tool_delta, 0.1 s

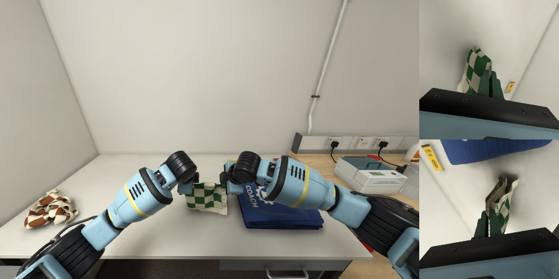R 60 419 450, -25 82 52, 2 54 -84, 5. L -84 422 453, 0 84 54, 0 -54 84, 4. Base. Head 0 25. Camera 1442, 0 42 91, 100 0 0

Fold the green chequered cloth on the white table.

R498521494506500499499 L500479494494500500496 B500500500 E500501
